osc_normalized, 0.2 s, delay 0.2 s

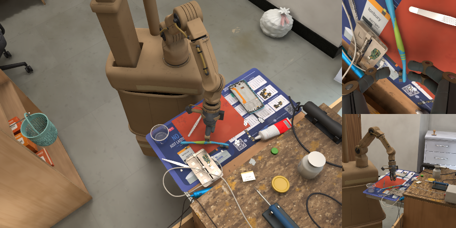R 233 -340 55, -2 -34 -94, 7 94 -34, 24, tips 0 -20 108, 10 19 109, -10 19 109. Camera 270 -796 981, -18 49 -85, 98 17 -10

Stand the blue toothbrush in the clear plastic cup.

[-0.002, 0.015, -0.005, -0.005, -0.002, 0.044, 0.55, 0.000, 0.000, 0.000, 0.000, 0.000, 0.000, 0.000, 0.000, 0.000]
